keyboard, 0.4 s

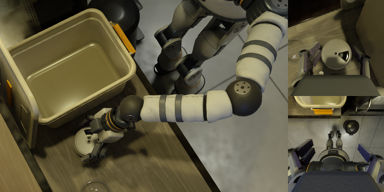R 64 839 637, 0 100 0, -53 0 85, 120. L -86 1156 240, -55 81 -20, -24 8 97, 91. Camera 1994, 7 95 31, 100 -7 0

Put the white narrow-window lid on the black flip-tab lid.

L> f8 z16
